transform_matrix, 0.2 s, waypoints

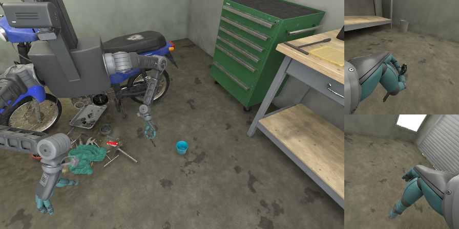R 633 -70 683, 0 10 -100, 67 -74 -7, 96, tips 15 -12 123, 21 106 124, 4 106 125, -13 107 122. L 197 319 329, 46 -46 -76, -68 -74 3, 0, tips 19 -35 106, 19 -55 108, 7 -45 63, -10 -43 56. Base. Camera 980 257 1370, -67 21 -72, 30 96 0
right matrix: 0.739 0.674 0.002 0.633 0.670 -0.736 0.099 -0.070 0.069 -0.072 -0.995 0.683; gripper: 0.096; thumb: 0.015 -0.012 0.123; index: 0.021 0.106 0.124; middle: 0.004 0.106 0.125; ring: -0.013 0.107 0.122
left matrix: 0.579 -0.676 0.456 0.197 -0.501 -0.736 -0.455 0.319 0.644 0.035 -0.765 0.329; gripper: 0.000; thumb: 0.019 -0.035 0.106; index: 0.019 -0.055 0.108; middle: 0.007 -0.045 0.063; ring: -0.010 -0.043 0.056
base: 0.000 0.000 0.000

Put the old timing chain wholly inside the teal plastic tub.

right matrix: 0.739 0.674 0.005 0.633 0.671 -0.736 0.093 -0.068 0.067 -0.066 -0.996 0.684
left matrix: 0.578 -0.676 0.456 0.197 -0.502 -0.736 -0.455 0.321 0.643 0.034 -0.765 0.329; thumb: 0.020 -0.040 0.104; index: 0.020 -0.051 0.105; ring: -0.010 -0.042 0.056
base: -0.008 0.056 -0.032
